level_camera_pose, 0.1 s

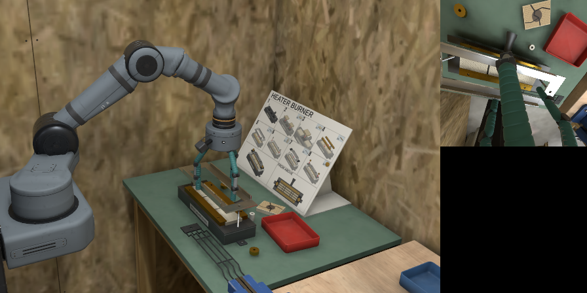R 27 717 1328, 0 100 0, 100 0 0, 117. Base. Camera 826, 1 40 92, 100 -3 0
R507679582500600500600500500117 B500500500

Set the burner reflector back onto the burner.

R506680582500600500600500500111
